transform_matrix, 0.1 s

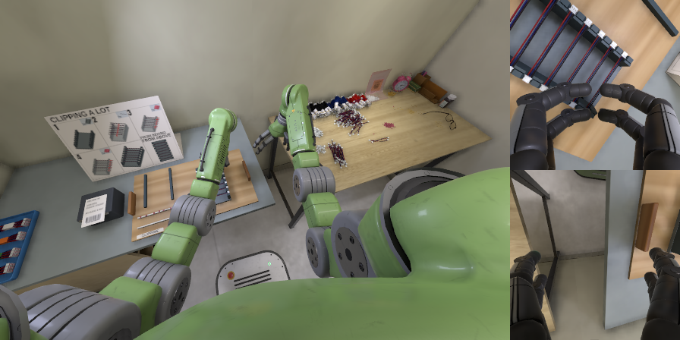R 564 -221 106, -2 25 -97, -7 97 25, 126, tips 18 -78 144, 18 78 144, -18 79 144, -18 -78 144. L 554 53 80, 2 32 -95, 77 60 22, 8, tips 18 12 131, 18 -12 131, -18 -12 131, -18 12 131. Base. Camera 101 -19 711, 51 -13 -85, -25 -97 0
right matrix: -0.997 -0.074 -0.017 0.564 -0.076 0.966 0.248 -0.221 -0.002 0.249 -0.968 0.106; gripper: 0.126; thumb: 0.018 -0.078 0.144; index: 0.018 0.078 0.144; middle: -0.018 0.079 0.144; ring: -0.018 -0.078 0.144
left matrix: -0.641 0.768 0.016 0.554 0.730 0.603 0.323 0.053 0.238 0.219 -0.946 0.080; gripper: 0.008; thumb: 0.018 0.012 0.131; index: 0.018 -0.012 0.131; middle: -0.018 -0.012 0.131; ring: -0.018 0.012 0.131
base: 0.000 0.000 0.000

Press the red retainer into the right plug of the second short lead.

right matrix: -0.997 -0.074 -0.017 0.564 -0.076 0.966 0.248 -0.222 -0.002 0.249 -0.969 0.106; index: 0.018 0.079 0.144; middle: -0.018 0.078 0.145
left matrix: -0.752 0.659 0.018 0.549 0.637 0.719 0.280 0.066 0.172 0.222 -0.960 0.079; gripper: 0.009; thumb: 0.018 0.012 0.130; index: 0.018 -0.012 0.130; middle: -0.018 -0.012 0.130
